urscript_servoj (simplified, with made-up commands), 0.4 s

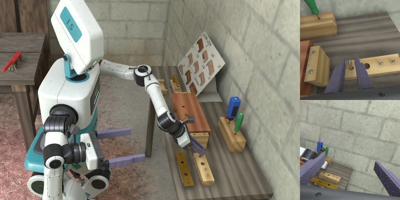R joints 8 48 71 132 -78 88 -4, 352 -388 1181, 91 41 -7, 41 -91 6, 128. L joints 96 -12 -102 60 -124 78 90, 645 -81 892, 69 14 -71, 20 -98 0, 24. Torso joints 266. Base. Camera 399 -1190 1944, -1 81 -58, 100 6 7
right: servoj([0.1318, 0.8464, 1.2465, 2.3082, -1.3631, 1.5276, -0.0716])
right: rq_move(0)
left: servoj([1.6706, -0.2117, -1.7811, 1.0416, -2.1613, 1.3638, 1.5733])
left: rq_move(208)
set_torso([0.266])
set_base([0.000, 0.000, 0.0000])

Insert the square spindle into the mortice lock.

left: rq_move(255)
set_base([0.000, 0.000, 0.0002])
